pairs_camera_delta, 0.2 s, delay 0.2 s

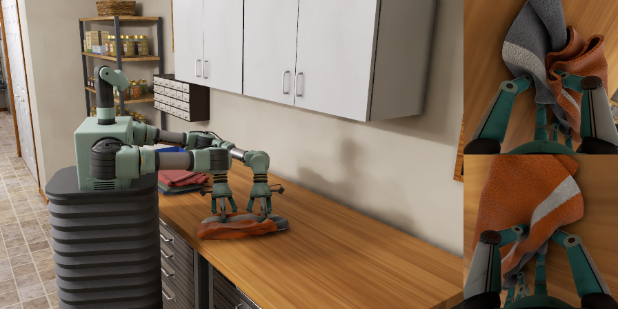R -33 264 1768, 8 99 -14, -4 14 99, 37, tips 0 -32 147, 10 6 148, -32 18 147. L 122 264 1771, 2 99 -14, 6 -14 -99, 26, tips 0 30 146, 7 -5 145, -22 -12 143. Base. Camera 765, 1 -96 -28

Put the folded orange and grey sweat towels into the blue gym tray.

R: position x=-1 y=+2 z=+0 rotation rx=+0.0 ry=+0.0 rz=+0.2 grip=-17 thumb thumb_x=+0 thumb_y=+2 thumb_z=+0 index index_x=-8 index_y=-4 index_z=-2 middle middle_x=+2 middle_y=-1 middle_z=+0 | L: position x=+0 y=+1 z=+1 rotation rx=+0.1 ry=-0.2 rz=-0.1 grip=-15 thumb thumb_x=+0 thumb_y=-13 thumb_z=-4 index index_x=-14 index_y=+9 index_z=-9 middle middle_x=+12 middle_y=+6 middle_z=-3 | base forward=+0 left=+0 turn_left=+0.0
